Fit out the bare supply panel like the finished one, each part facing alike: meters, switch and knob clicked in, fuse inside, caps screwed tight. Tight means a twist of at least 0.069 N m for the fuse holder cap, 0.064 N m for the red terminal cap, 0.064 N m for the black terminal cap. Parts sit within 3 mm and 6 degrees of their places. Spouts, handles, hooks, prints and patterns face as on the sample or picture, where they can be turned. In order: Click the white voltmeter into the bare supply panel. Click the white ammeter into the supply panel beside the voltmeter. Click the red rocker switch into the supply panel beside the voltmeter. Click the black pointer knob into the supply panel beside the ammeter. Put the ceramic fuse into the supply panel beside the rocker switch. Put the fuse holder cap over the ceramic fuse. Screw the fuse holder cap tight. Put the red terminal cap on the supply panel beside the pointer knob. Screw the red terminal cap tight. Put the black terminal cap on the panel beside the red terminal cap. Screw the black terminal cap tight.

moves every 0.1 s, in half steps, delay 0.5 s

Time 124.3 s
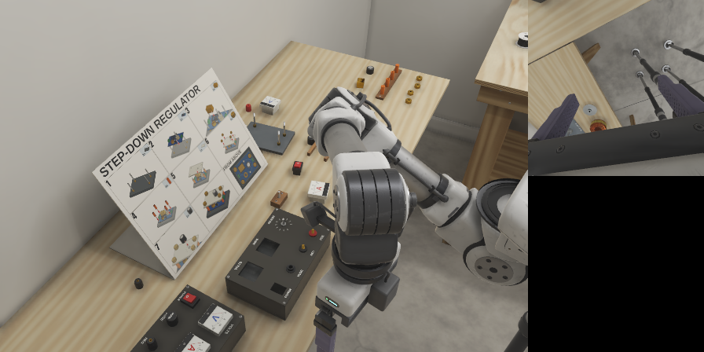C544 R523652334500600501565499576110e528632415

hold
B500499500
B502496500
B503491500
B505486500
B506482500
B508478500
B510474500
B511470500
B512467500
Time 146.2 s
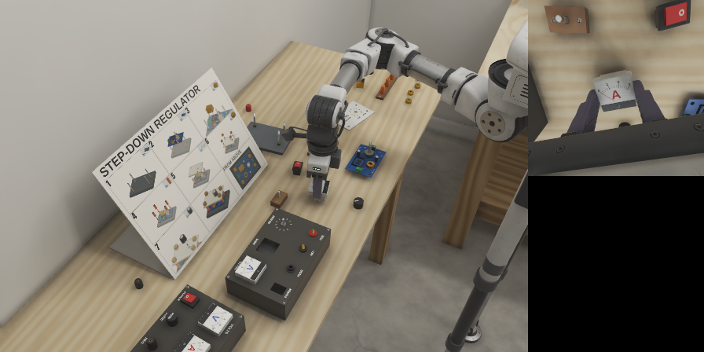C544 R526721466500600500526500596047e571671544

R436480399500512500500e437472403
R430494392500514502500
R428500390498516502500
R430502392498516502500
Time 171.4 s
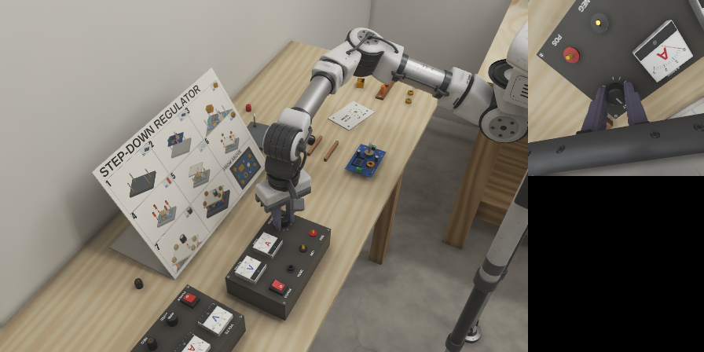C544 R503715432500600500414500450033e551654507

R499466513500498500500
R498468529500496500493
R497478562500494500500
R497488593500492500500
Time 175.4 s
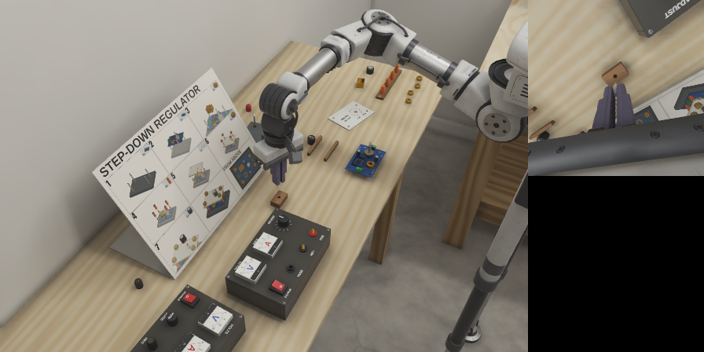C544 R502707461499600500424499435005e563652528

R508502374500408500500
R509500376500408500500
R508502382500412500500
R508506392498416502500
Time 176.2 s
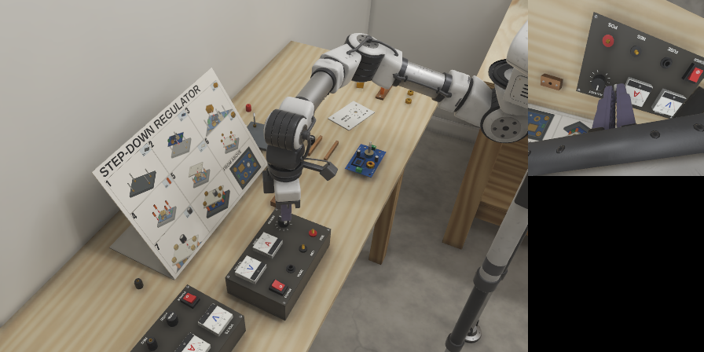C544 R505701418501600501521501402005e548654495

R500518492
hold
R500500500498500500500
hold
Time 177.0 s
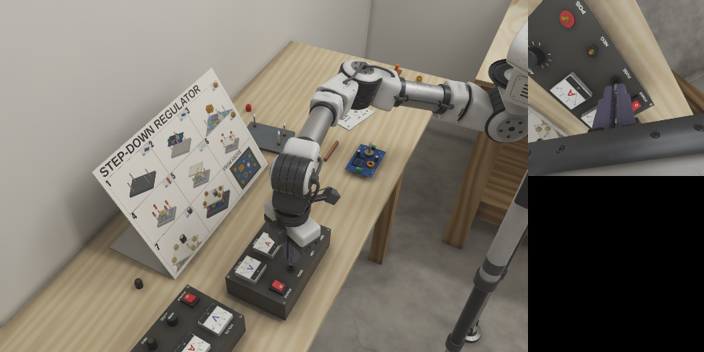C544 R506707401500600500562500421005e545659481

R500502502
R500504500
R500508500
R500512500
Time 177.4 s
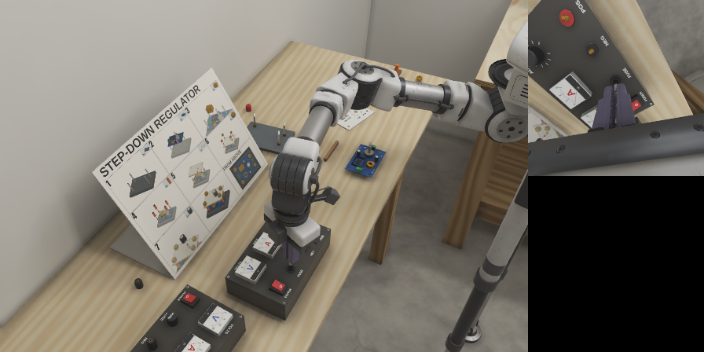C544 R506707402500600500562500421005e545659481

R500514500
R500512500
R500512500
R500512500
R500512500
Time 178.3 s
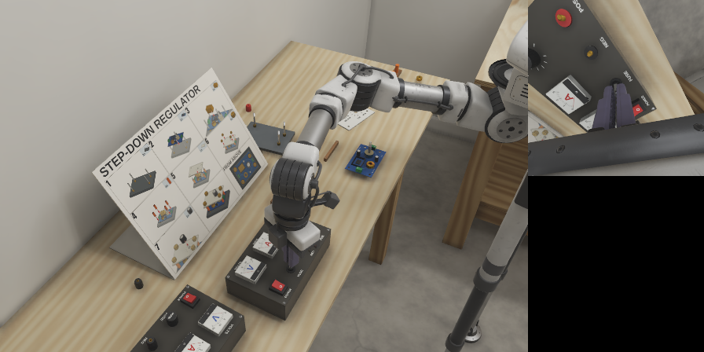C544 R506711402500600500562500421005e545661482

R500512500
R500514500
R500500500
hold
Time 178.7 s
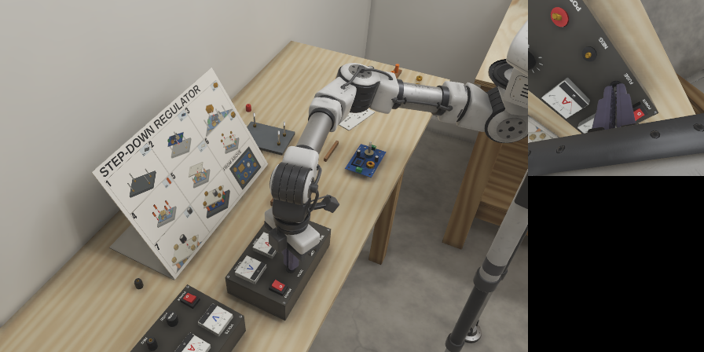C544 R506713402500600500562500421005e545662482

hold
hold
hold
hold
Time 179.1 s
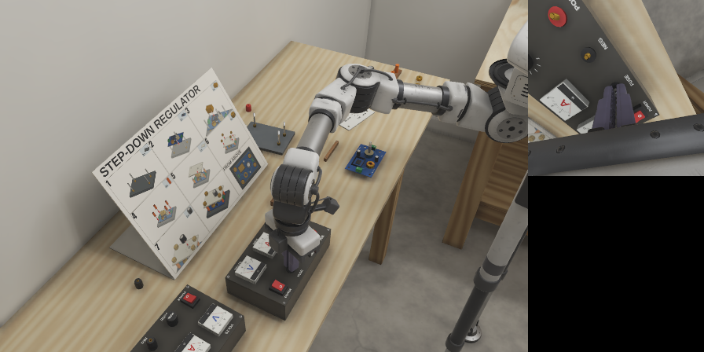C544 R506714402500600500562500421005e545662482

R500500500500500500510
hold
hold
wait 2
R500490500
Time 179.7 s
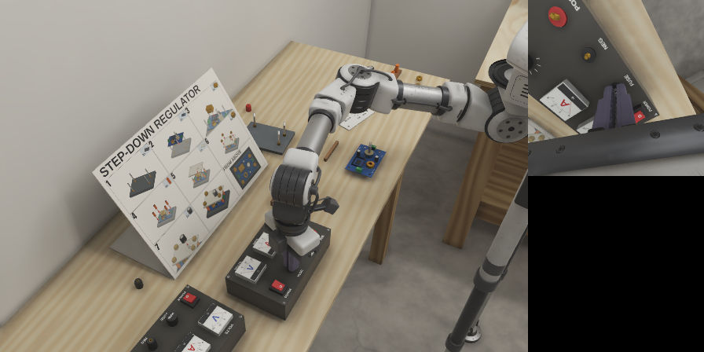C544 R506714402500600500562500421005e545662482

R500476502
R503468516500492500500
R506470540500484500526
R512480575500472500500
R517488609500460500500
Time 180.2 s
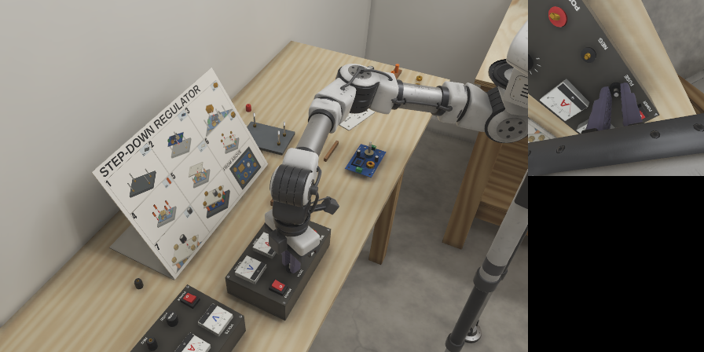C544 R506713402500600500562500421015e545662482

R521496628500452500500
R522498636500446500500
R523500638502438500500
R523502640502434500500
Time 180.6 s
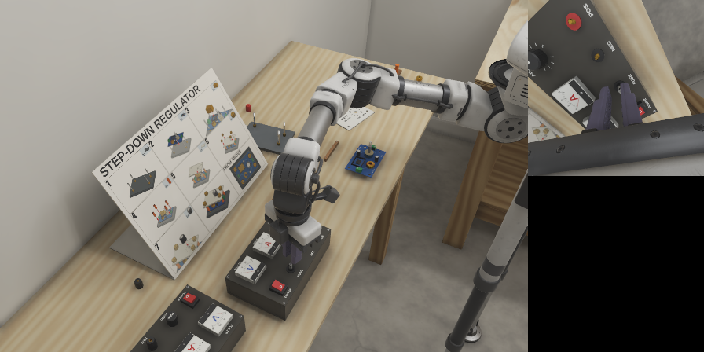C544 R507708407500600500568500426015e546659490

R525502640502430500500
R523500640502428498500
R523500638502428498500e580504598
R523500638502428500500e586502590
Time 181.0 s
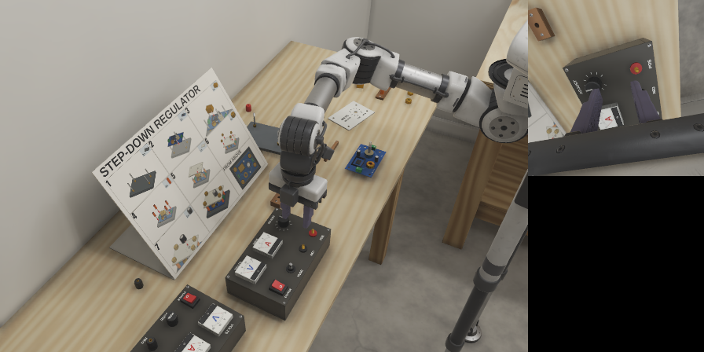C544 R511707434499600499589500455041e554660516

R523500638502428500500e587514582
R523500638502430500500e593500573
R521502639502434500500e597492564
R522504636502438500500
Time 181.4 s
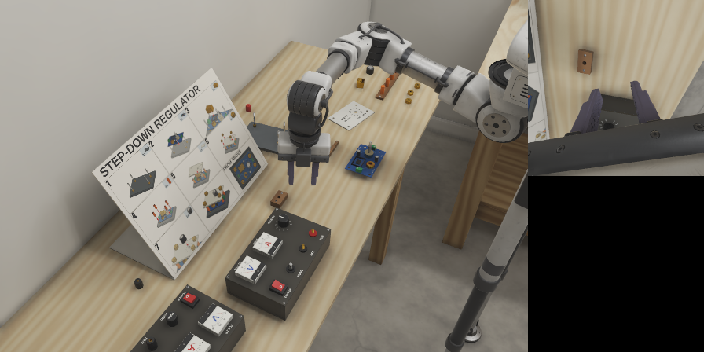C544 R517707466500600500599500511041e568663539

R519512623500444500500
R516524605500450500500e570506532
R512544575502458500500e554498522
R507560545502468500500
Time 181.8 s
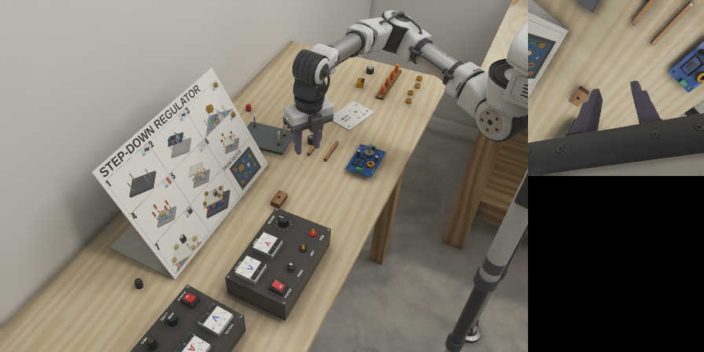C544 R522707495499600500582501557041e588663555

R504562520502482500500
R502550508
R500526500500498500500
hold
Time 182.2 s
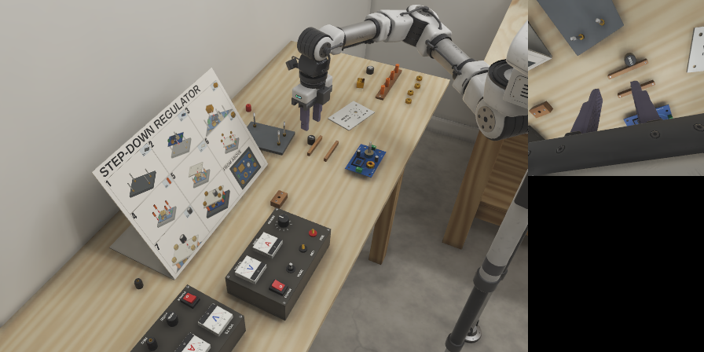C544 R525710516499600499559501581041e602666562

hold
R500510500
R500520498
R500530498
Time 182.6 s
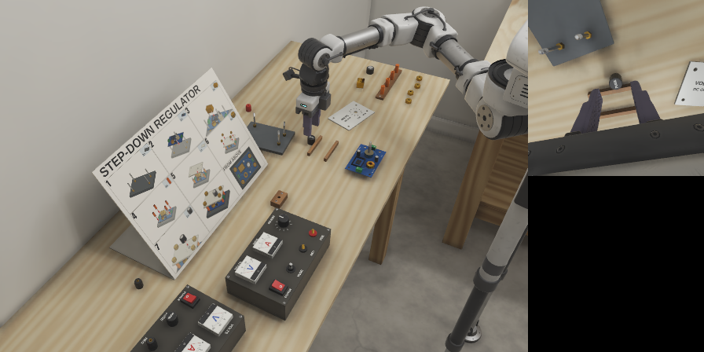C544 R526722520500600500549500587041e604671563

R500532498
R500530500
R500522500
R500514500
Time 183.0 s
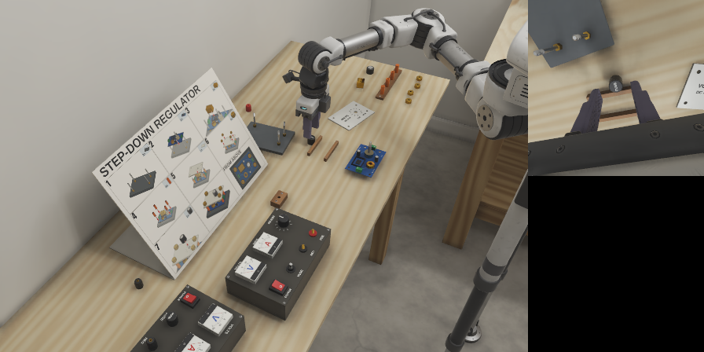C544 R526724520500600500549500587041e604672564

hold
hold
R500498500500500500460
hold
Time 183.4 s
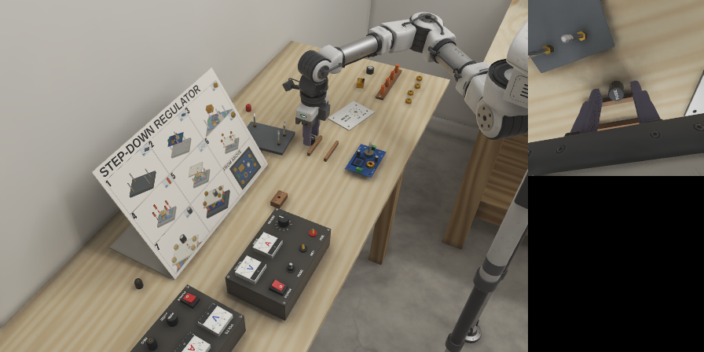C544 R526730520500600500549500587041e604674564

hold
hold
hold
hold
hold
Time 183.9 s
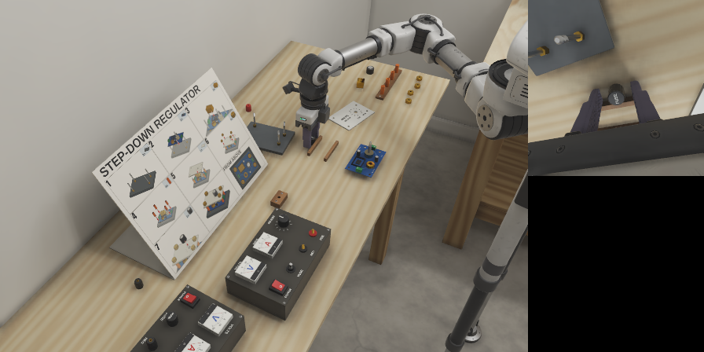C544 R526731520500600500549500587034e604675564

hold
R500486500
R500468500
R500440500
R500418498
R497410486500506500500
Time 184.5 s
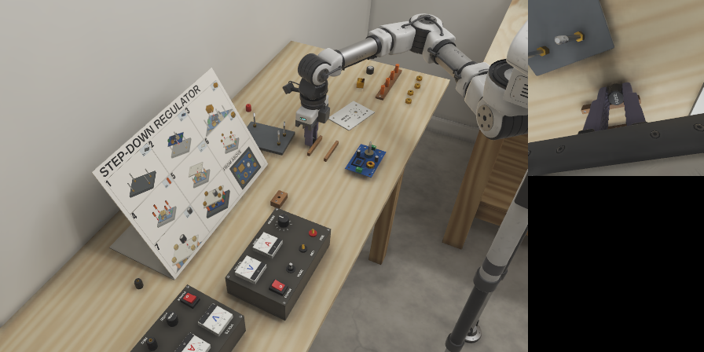C544 R526731520500600500549500587019e604675564

R495418466500514500500
R490438435500524500500
R485458407500530500500
R480480386500536498500
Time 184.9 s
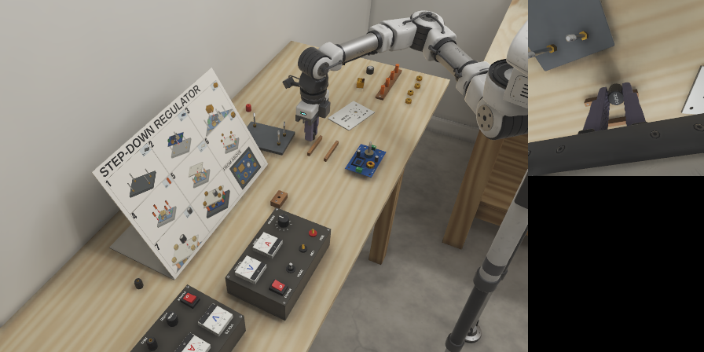C544 R526719520500600500549500587019e604669563

R478494374500542498500
R479500368498548500500
R479500368498550502500
R479500368498552500500
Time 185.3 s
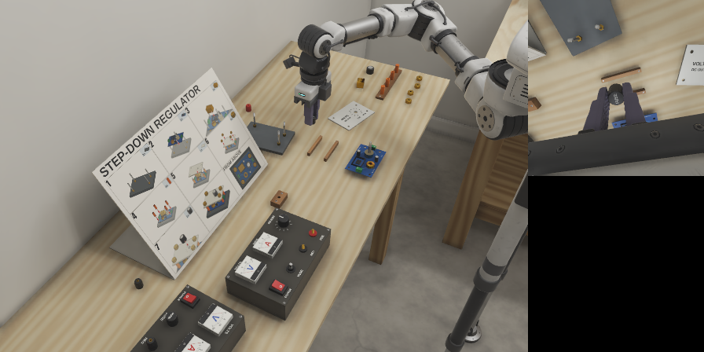C544 R524706510500600500560500580019e596660558

R479500368498554500500
R479500368500556500500
R479500368500558500500
R477498368498556500500e431506402
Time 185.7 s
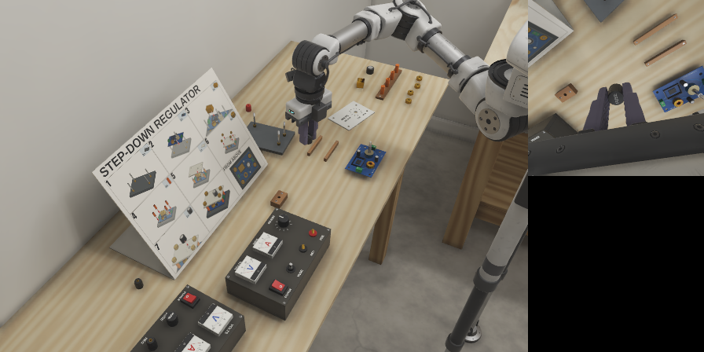C544 R520705484500600500582500558019e579653546

R477500370498554500500e434518399
R479502370498552500500e443512391
R479500370500550502500
R479500380500546502500
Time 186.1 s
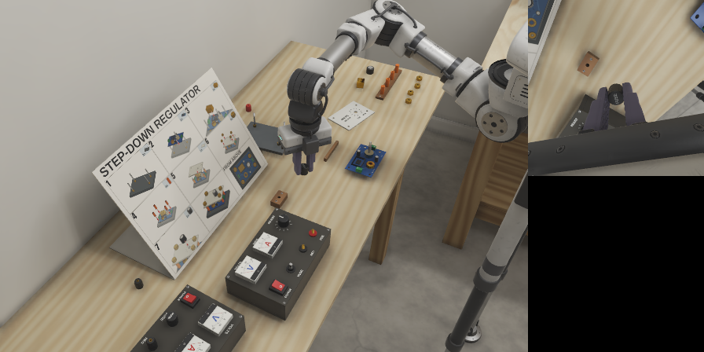C544 R515705456500600501598499522019e564648527

R481502391498542502500
R484508411498538502500
R487512429498530500500
R490518453498520500500
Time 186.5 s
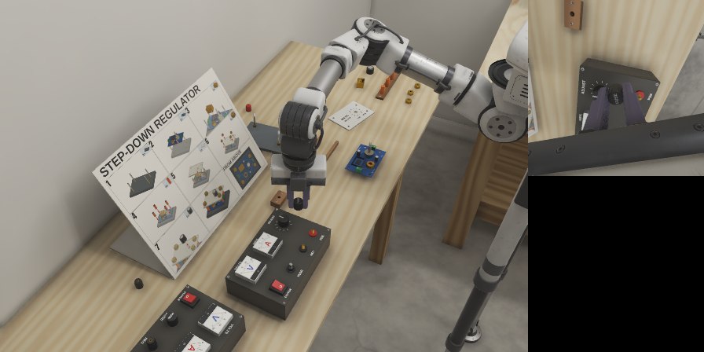C544 R510705429501600500599499484019e552650504

R494522471500510500500
R498516488500504500500
hold
hold
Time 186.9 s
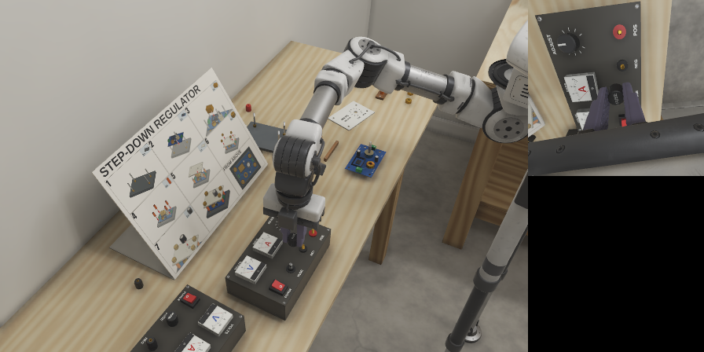C544 R507706407500600500590500456019e548651485

hold
hold
R500502500
R500506500
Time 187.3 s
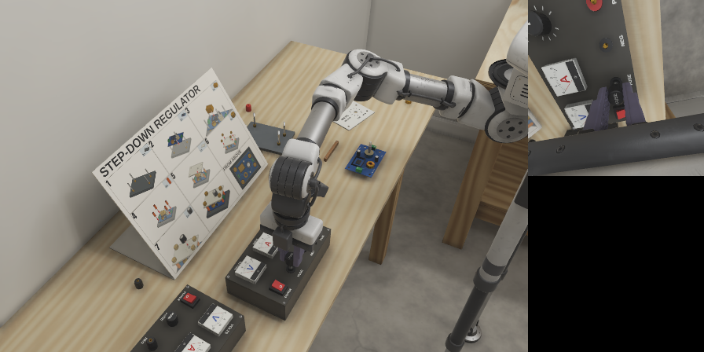C544 R506709402500600500586500449019e547653481

R500510500
R500512500
R500512500
R500510500
R500510500
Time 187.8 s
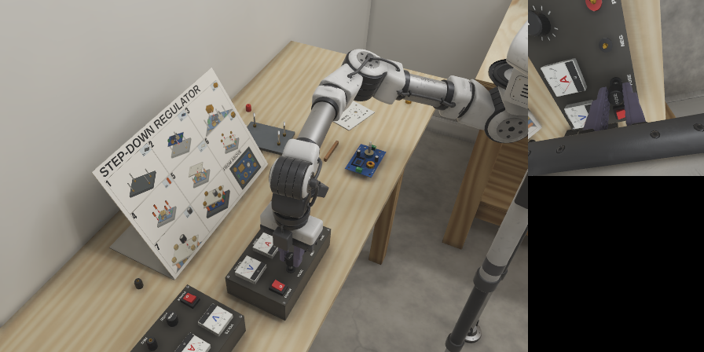C544 R506709402500600500586500450019e547653481

R500512500
R500512500
R500512500
R500512500
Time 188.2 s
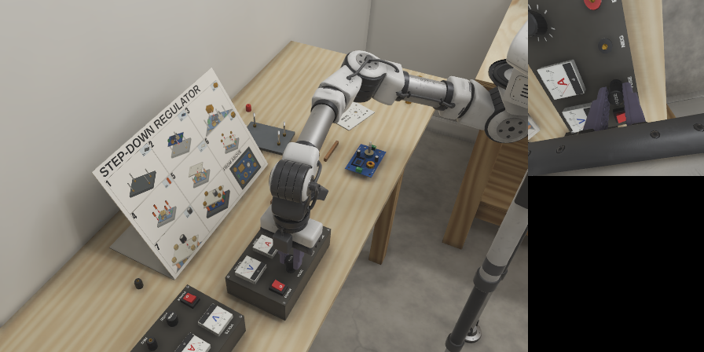C544 R506712402500600500586500449019e547654482

R500518500
R500500500
hold
hold
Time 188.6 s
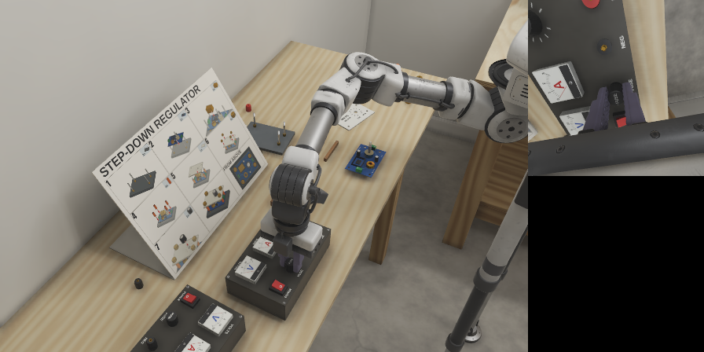C544 R506714402500600500586500450019e546655482

hold
hold
hold
R500502500500542500500
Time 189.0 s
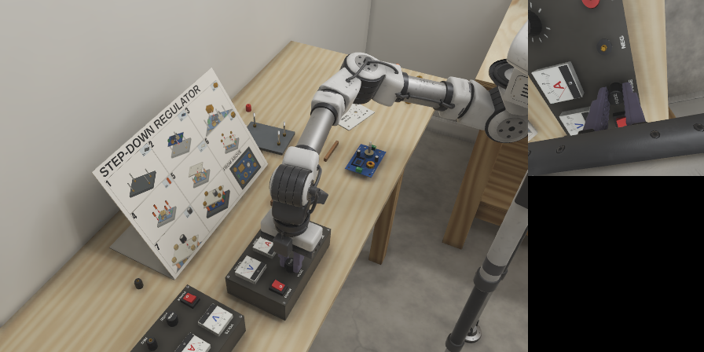C544 R506714402500600500586500449019e546655482

R500502500500586500500
R500502500500606500500
R500502500500606500500
R500502500500606500500
R500502498500606500500
R500502498498606498500e502494498
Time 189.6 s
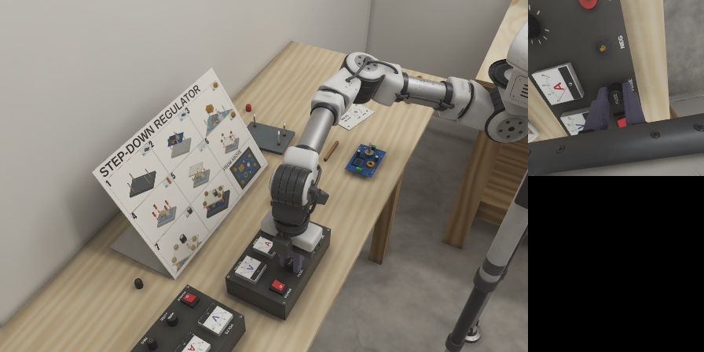C544 R506714402500600500568500427019e547654481

R500502500498608498500e498504502
R500502500498608500500
R500502500498606500500e500496498
R500502498498606500500e498504502
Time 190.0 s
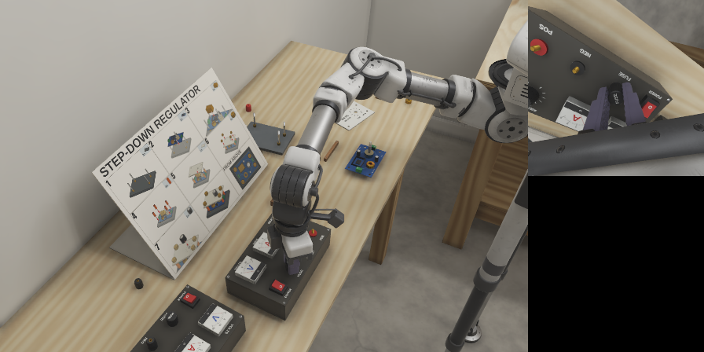C544 R506714401500600500498500400019e548650480

R498502500498606500500
R498502500498606500500
R498502500498600500510
R498502500498564500509
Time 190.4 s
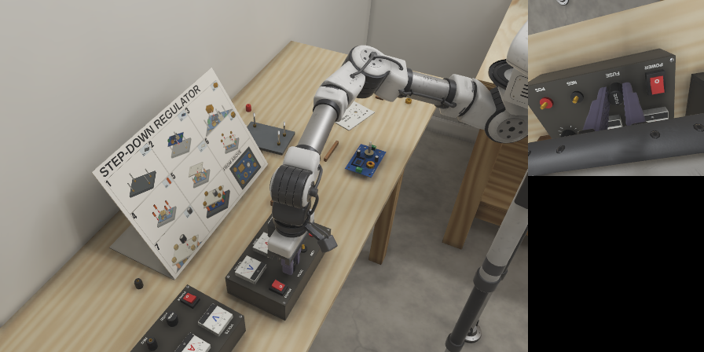C544 R506714401500600500436500423019e548649480

R500502500500526500500
hold
hold
hold
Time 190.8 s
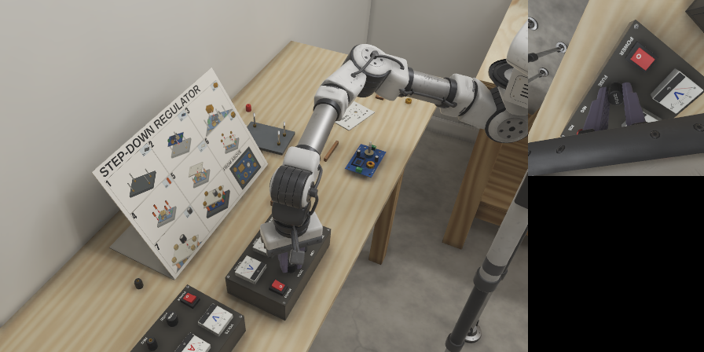C544 R506714401500600500401500489019e549648479

R500498500498490500500
R500498500500452500500
R500500502500412500500
R500500500500390502500
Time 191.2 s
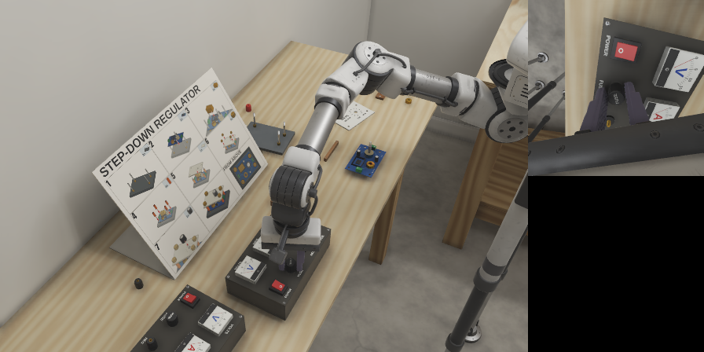C544 R505714401500600500400500509028e549647479

R500500500500384502500
R498500500502384502500
R498500500502384500500
R500500500500384500500
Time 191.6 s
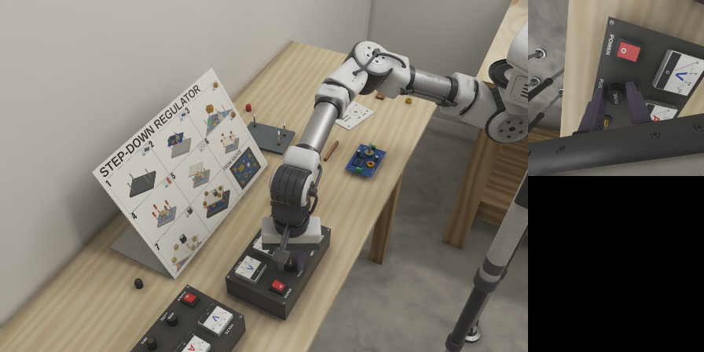C544 R506714401500600500401500486028e548649480

R502500500500384500500
R500500500500386502500
R500500500500386502500
R500500500500384500500
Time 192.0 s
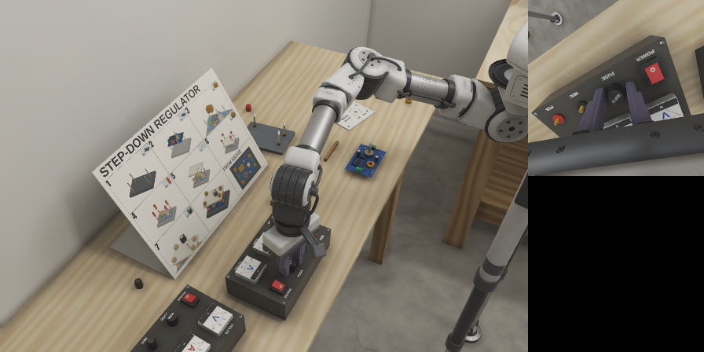C544 R505714402500600500443500418028e547653481

R500500500502384500500
R500500500502384502500
R500502500500384502500
R500500500500384500500
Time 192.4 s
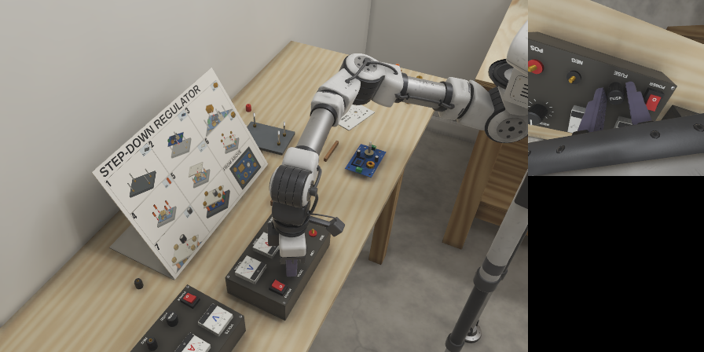C544 R505714401500600500522500403028e546657482

R500500500500384500500
R500500500500384500500
R500500500502384500500
R500500500502384502500
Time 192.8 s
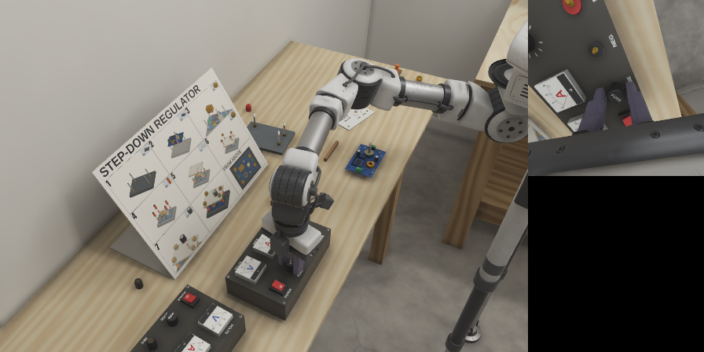C544 R505714402500600500592500461028e545660482

R500500498500384502500
R500500500500386500500
R500500500500386500500
R500500500500384500500
